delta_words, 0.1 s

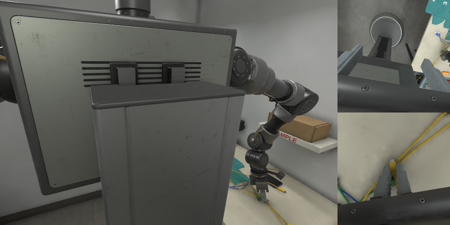R 471 633 646, 29 95 -11, -35 0 -94, 11. L -103 14 582, 0 100 0, 91 0 42, 110. Base. Camera 653, 1 32 95, 100 -3 0

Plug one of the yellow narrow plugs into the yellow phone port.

R right 8 up 7 near 1 close 11 L right 0 B500500500
